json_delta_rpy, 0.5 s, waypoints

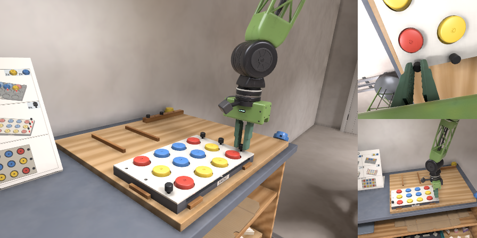R 853 125 48, 0 0 -100, 75 -67 0, 14. Base. Camera 1043 732 301, -2 -96 -28, -100 1 5

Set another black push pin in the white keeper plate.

{"arm": {"position": {"x": 0.1, "y": 0.0, "z": -0.8}, "rotation": {"roll": 0.1, "pitch": 0.1, "yaw": 0.0}, "grip": 0.29}, "base": {"forward": -0.1, "left": 0.0, "turn_left": 0.0}}
